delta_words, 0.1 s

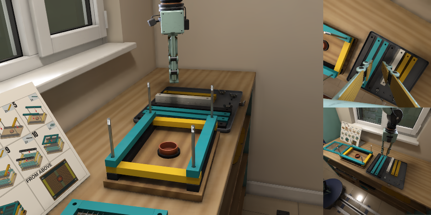R 32 326 1154, 0 100 -2, -1 2 100, 38. Base. Camera 492, -2 37 93, 100 5 0

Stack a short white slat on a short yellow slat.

R right 19 down 32 away 45 tipaway 1 cw 10
